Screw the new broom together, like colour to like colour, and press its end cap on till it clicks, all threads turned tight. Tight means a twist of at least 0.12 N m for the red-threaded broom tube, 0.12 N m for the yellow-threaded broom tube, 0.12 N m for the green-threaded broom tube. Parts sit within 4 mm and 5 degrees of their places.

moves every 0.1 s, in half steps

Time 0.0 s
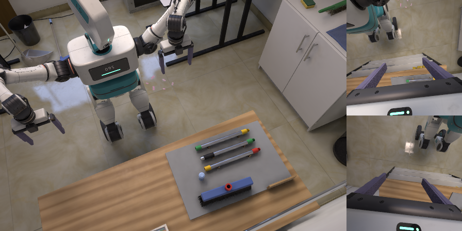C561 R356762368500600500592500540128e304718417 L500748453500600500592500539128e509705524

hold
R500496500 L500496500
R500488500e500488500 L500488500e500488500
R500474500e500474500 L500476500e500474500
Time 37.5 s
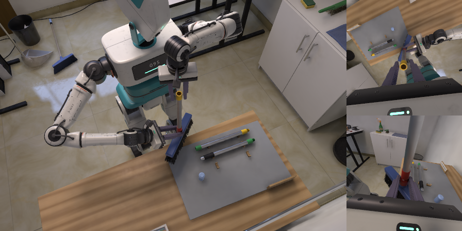C561 R506786388581546537541500409029e377743360 L502713386501600502403501477038e550669438

L500498500498382499500e488472526
L500500500500382500500
L500500500500384500500e485472527
L500500500498384499500
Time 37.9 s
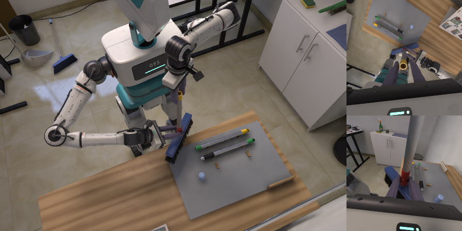C561 R506786388581546537541500409029e377743360 L502713386500600502447502415038e547663443

L499498502498384499500e478472528
L499500502498384499500
L500500500498382499500
L501500498500382500500e495494506
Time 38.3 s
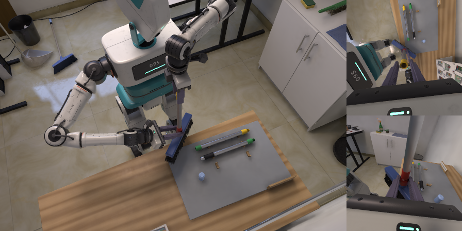C561 R506786388581546537541500409029e377743360 L502712386500600500533500405038e542657448

L501500498500384500500e497498500
L501500498500384500500e497498500
R500498500501500498500 L499500502500382497500e498498499
L500500503500382497500e501500498
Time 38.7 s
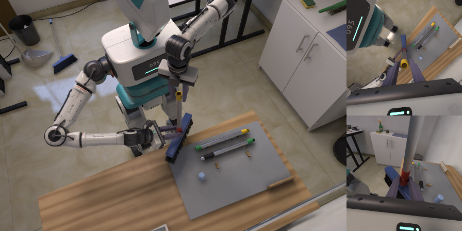C561 R506786388581545537541500409029e377743360 L503712386500600500594500466038e542657449

L500500500498384499500e501502498
L500500500500384500500e503504497
L500500500500382500500e497500500
L500500500498382499500e496498502
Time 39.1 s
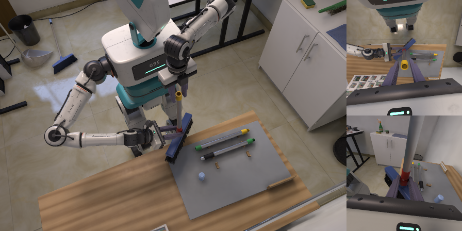C561 R506786388581545537541500409029e377743360 L503712386501600500585499552038e541657448

L500500500498384499500e498500499
L500500500498384499500e500502497
L500500500500384500500e500502497
L499500502500418500500e503502497
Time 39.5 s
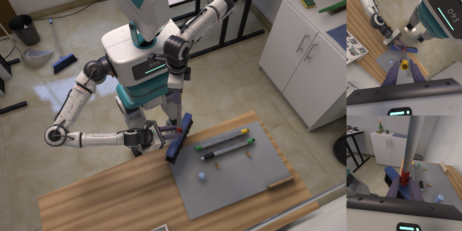C561 R506786388581545537541500409029e377743360 L503712386502600501502499600038e541657448

L500500500500466500500
hold
hold
L500500500500500500462
hold
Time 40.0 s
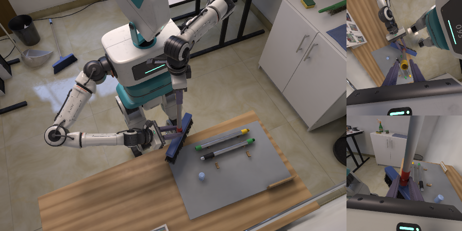C561 R506786388581545537541500409029e377743360 L503712386502600501487499599038e541658447

hold
hold
hold
hold
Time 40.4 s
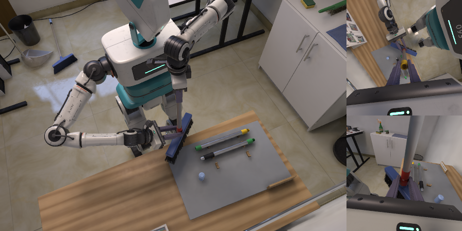C561 R506786388581545537541500409029e377743360 L503712386502600501487499599023e541658447

L499500502500502500500
L499500502500536500500
L500500503502584501500
L502502501503610503500e525526477
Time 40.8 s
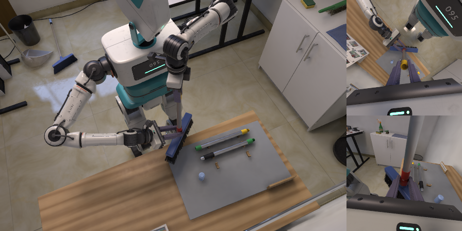C561 R506786388581545537541500409029e377743360 L503713386502600500528499596023e544660446

L502502501503616503500
L499500502504616501500
L499500502504616501500e515528473
R498500499 L502502501504616501500
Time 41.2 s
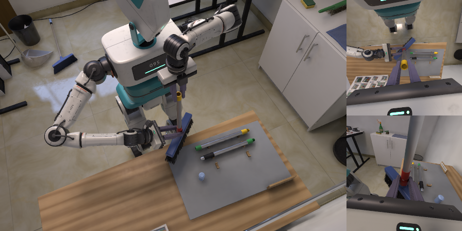C561 R506786388581545537541500409029e377743360 L502713386501600499592499538023e549666441

L503502503504618501500e511528475
L503500503506618500500e504518483
L502500501506616500500e498510487
L500500503504616498500e495502493
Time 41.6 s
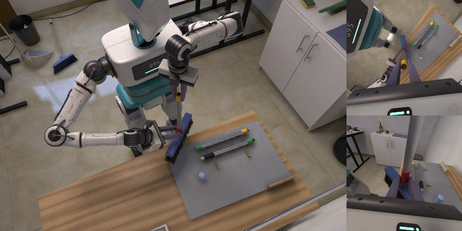C561 R506786388581545537541500409029e377743360 L503713386500600501588500452023e551670437

L500502503504618498500e495500496
L502500501503618500500e495498496
L500500500503616500500e494496500
L500500500503616500500e494498500
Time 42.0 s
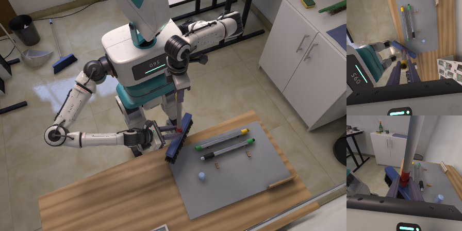C561 R505786388581545537541500409029e377743360 L503713386501600501529501404023e551670437

L500500500503618500500e495502496
L502500501503618500500e497500497
L502500501503618500500e497500497
L502500501503618500500e495500496
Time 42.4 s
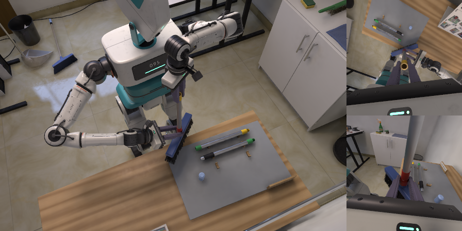C561 R506786388581545537541500409029e376743360 L503713386501600500434501425023e551670437

L500500500506616500500e491496498
L500500500504616498500e494500495
L500502503504618498500e497502495
L500502503504618498500e499510489
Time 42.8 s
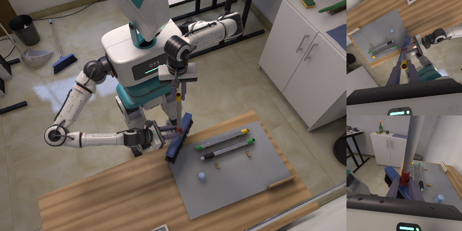C561 R506786388581545537541500409029e376743360 L503713385501600500400501504023e551670437

L500500503504616498500
L502500501504582498500e499516483
L502500501504534498500
L502500501
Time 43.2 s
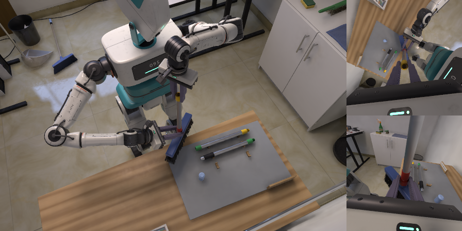C561 R506786388581545537541500409029e377743360 L503713386501600501413500550023e552673434

hold
L502500501501500498515
hold
hold
hold
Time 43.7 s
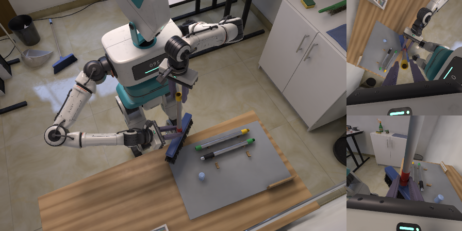C561 R505786388581545537541500409029e376743360 L503713386501600501413500550038e552673434

L498500499500498497500
L500500500500464497500
L499500502500416500500e493482515
L499500502500390500500
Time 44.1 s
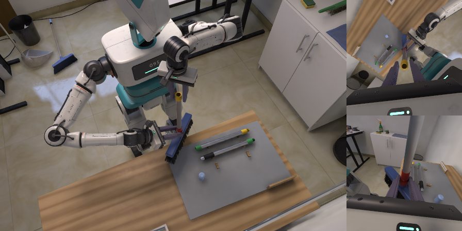C561 R505786388581545537541500409029e376743360 L503713386502600502402501521038e551671436

L499498502500384500500e490474521
L500500500498384499500
L500500500500384497500e487472524
L500500500500384500500
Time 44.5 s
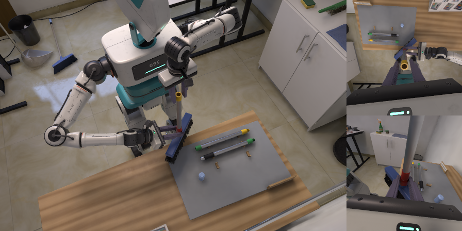C561 R505786388581545537541500409029e376743360 L503713386501600502415502447038e548666440

L499498502498382499500e482472527
L500500500500382497500e478470528
L499500502498384499500
L500500500500384500500e478474526
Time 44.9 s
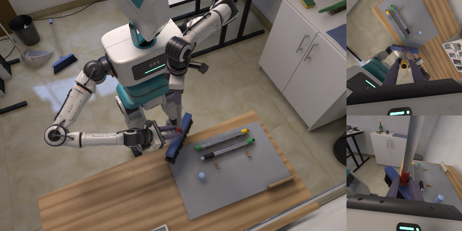C561 R505786388581545537541500409029e376743360 L502713386500600502500502400038e545660446

L500500500500384500500e481482518
L498498499498384499500e495496506
L500500500500382497500e504502501
L503500500500382500500e503500500
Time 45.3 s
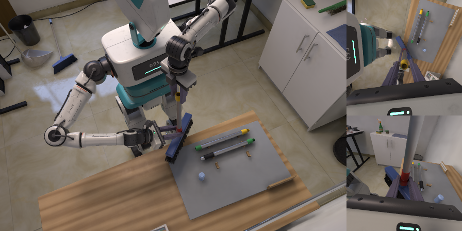C561 R505786388581545537541500409029e376743360 L502713386499600501578501437038e542658448

L500500500500384500500e499496504
L500500500498384499500e497498503
L500500500500382497500e500500500
L500498500500382500500e501502498
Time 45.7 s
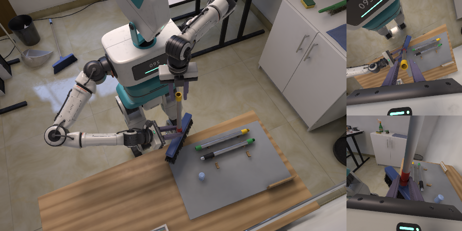C561 R505786388581545537541500409029e376743360 L503713386500600500598500521038e542657449

L500500500500384500500e501502498
L500500500500384500500e500502497
L500500500498382499500e500500497
L500500500500382497500e497498500
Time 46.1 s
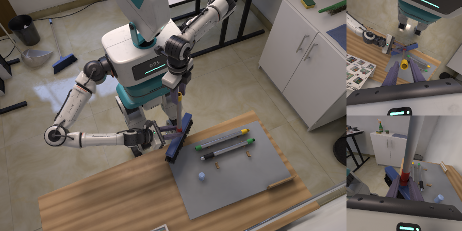C561 R505786388581545537541500409029e376743360 L503713386501600500545500589038e542658448

L502500501500384500500e497500497
L500500500500418500500
L500500500500466500500
hold
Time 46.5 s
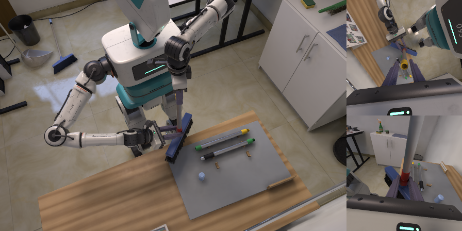C561 R505786388581545537541500409029e376743360 L503713386501600501487500599038e541657448

hold
L500500500500502500462
hold
L499500502500500500500
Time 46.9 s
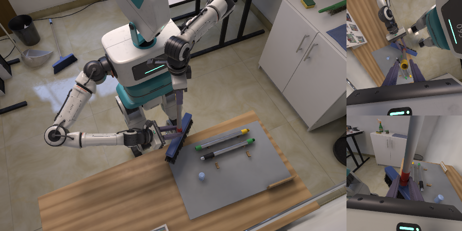C561 R505786388581545537541500409029e376743360 L503713386501600501488500599038e541657448

hold
hold
hold
L500500500500502500500
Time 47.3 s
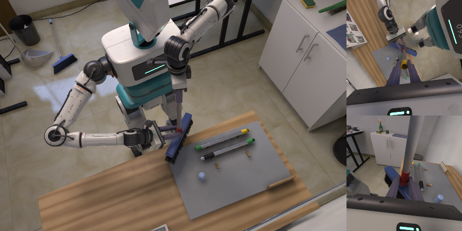C561 R505786388581545537541500409029e376743360 L503713386501600501488500599024e541657448

L500500500500536500500
L501500498500582500500
L501500498502608501500
L501500498502616501500e524526476
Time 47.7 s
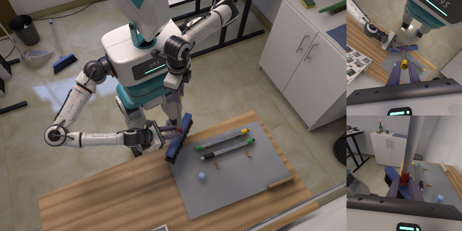C561 R505786388581545537541500409029e376743360 L503713386502600500549499587024e545661445

L498500499502618501500
L497500500503618500500
L497502500504616501500e512526474
L499502502504616501500
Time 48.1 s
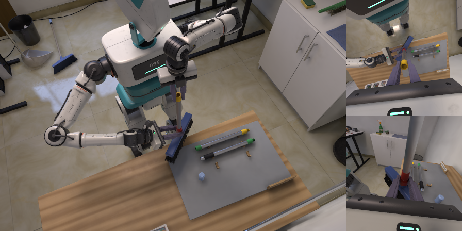C561 R505786388582544537541500409029e376743360 L502713385501600500599499517024e549667440

L499500502503616500500
L499500502503618500500e502514489
R500500500499500502500 L499500502503618500500e497498500
L499500502503616500500e497498500
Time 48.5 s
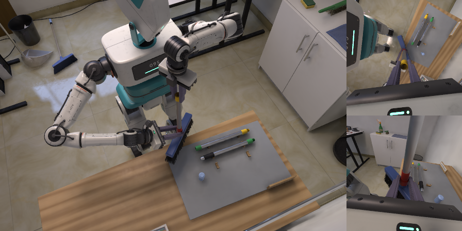C561 R506786388582544537541500409029e376743360 L502714386501600500575500434024e551670437

L499500502503616500500e497500500
L499502502503618500500e498502499
R498500499497500503500 L499500502500618500500e500500500
L500500503502618501500e500500500
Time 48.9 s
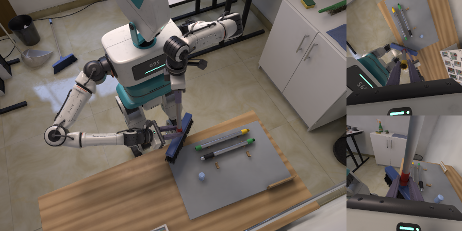C561 R506786388582545537541500409029e376743360 L502714386501600500495500400023e551671437

L502500501503618500500e500502497
L502500501501616498500e500500500
L500502503503616500500e497496503
L500500503503618500500e498502499
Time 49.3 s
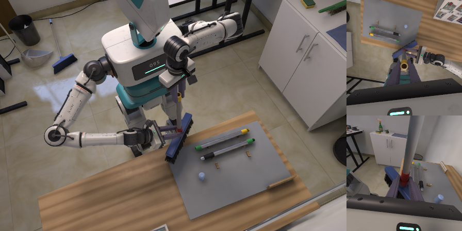C561 R506786388581545537541500409029e377743360 L502714386501600500420501441023e551671437

L502500501503618500500e500502497
L502502501503618500500e499498502
L502502501503618500500e500502497
L502500501503616500500
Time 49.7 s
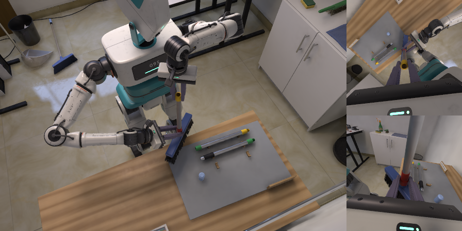C561 R506786388581546536541499409029e377742360 L502714386501600500403501526023e552671437

L501500498501582498500e502516486
L501500498501534498500
hold
hold
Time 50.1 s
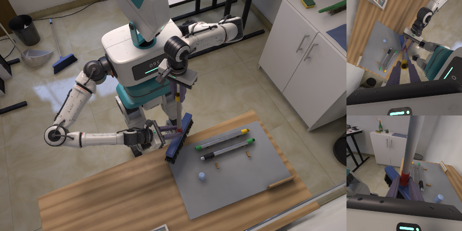C561 R505786388581546536541500409029e377742360 L503714386501600501413501550023e552673435

L500500500500500500514
R500500500500500500500
hold
hold
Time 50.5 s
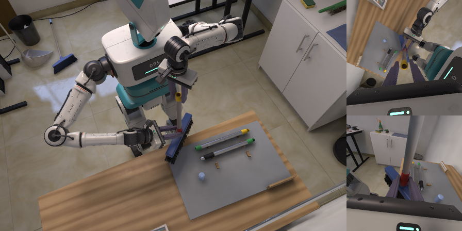C561 R505786388581546536541500409029e377742360 L503714386501600501413501550037e552673435

L500500500498498499500
R500498500501500498500 L500500500498466499500
L502500501500422500500e493480515
L500500500500396500500
